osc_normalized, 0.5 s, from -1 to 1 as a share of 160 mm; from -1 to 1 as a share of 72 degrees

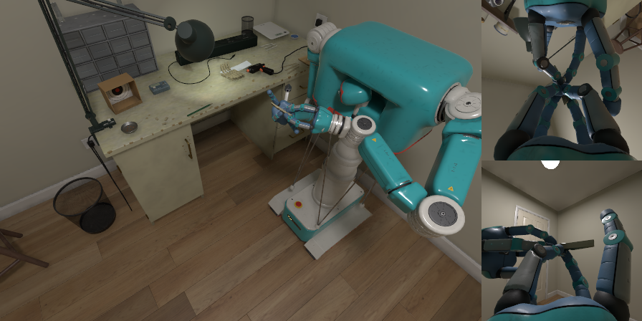R 407 -74 1017, 57 51 65, 81 -22 -54, 0, tips 0 -5 122, 75 0 122, 0 6 123, -75 0 122. L 401 -52 1024, 60 -80 4, -6 -9 -99, 0, tips 0 5 121, 2 0 120, 0 -8 123, -11 0 126. Camera 881 372 1540, -37 -52 -77, -82 57 1

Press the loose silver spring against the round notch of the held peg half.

[0.008, -0.023, 0.003, 0.004, 0.095, -0.069, 1.00, 0.000, 0.015, -0.012, 0.000, 0.000, 0.000, 0.000, 0.008, 0.008, 0.000, 0.000, 0.000, 0.013, -0.023, 0.002, 0.000, -0.004, 0.029, 1.00, 0.000, 0.000, 0.000, 0.000, 0.000, 0.000, 0.000, -0.008, 0.001, 0.004, 0.006, -0.012]
